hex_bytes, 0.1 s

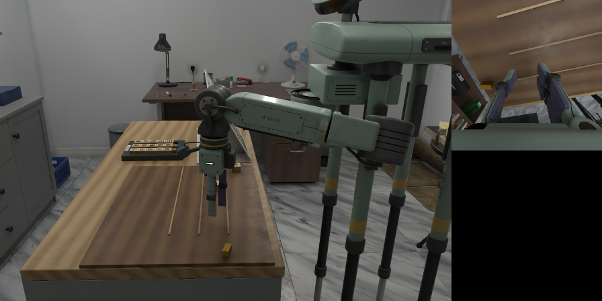R -26 433 797, 0 100 1, 20 -1 98, 40. Base. Camera 508, 0 35 94, 100 0 0

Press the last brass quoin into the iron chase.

75B70880A7F980282BAA4800800800
